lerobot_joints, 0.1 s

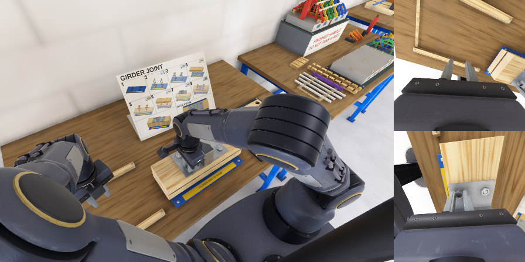R joints -77 61 -55 106 40 51 91, 370 38 115, 0 0 -100, 100 7 0, 18. L joints 13 12 -1 114 -25 52 21, 376 326 171, 0 0 -100, 35 -94 0, 29. Torso joints 582. Base. Camera 33 234 760, 54 -36 -76, -52 -85 3
{"right_j1.pos": -77.2, "right_j2.pos": 61.3, "right_j3.pos": -54.8, "right_j4.pos": 105.7, "right_j5.pos": 39.8, "right_j6.pos": 50.7, "right_j7.pos": 91.4, "right_grip.pos": 16, "left_j1.pos": 13.0, "left_j2.pos": 12.2, "left_j3.pos": -1.1, "left_j4.pos": 113.6, "left_j5.pos": -24.6, "left_j6.pos": 51.8, "left_j7.pos": 21.1, "left_grip.pos": 26, "t1.pos": 582.3, "forward.pos": 0.0, "left.pos": 0.0, "turn_left.pos": 0.0}

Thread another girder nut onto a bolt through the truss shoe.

{"right_j1.pos": -79.3, "right_j2.pos": 64.3, "right_j3.pos": -58.6, "right_j4.pos": 105.5, "right_j5.pos": 44.3, "right_j6.pos": 53.4, "right_j7.pos": 105.0, "right_grip.pos": 0, "left_j1.pos": 13.0, "left_j2.pos": 12.1, "left_j3.pos": -1.1, "left_j4.pos": 113.6, "left_j5.pos": -24.5, "left_j6.pos": 51.9, "left_j7.pos": 21.0, "left_grip.pos": 26, "t1.pos": 581.8, "forward.pos": 0.0, "left.pos": 0.0, "turn_left.pos": 0.0}
